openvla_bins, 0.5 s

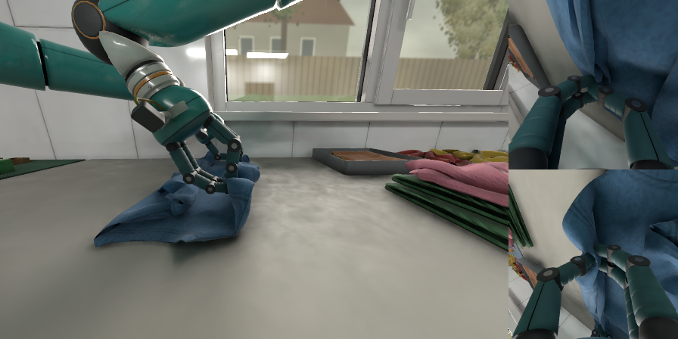R -41 16 269, 57 79 25, -82 55 13, 0, tips 0 -5 142, 12 8 145, -12 8 145. L -52 -36 503, 65 67 36, -76 58 30, 0, tips 0 1 141, 12 -5 145, -12 -1 143. Base. Head 0 15. Camera 909, 0 -97 -26

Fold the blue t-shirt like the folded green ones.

127 132 129 128 127 125 0 128 128 128 128 128 128 128 128 128 127 131 129 129 130 126 0 128 127 128 128 129 128 128 129 127 128 128 128 128 128
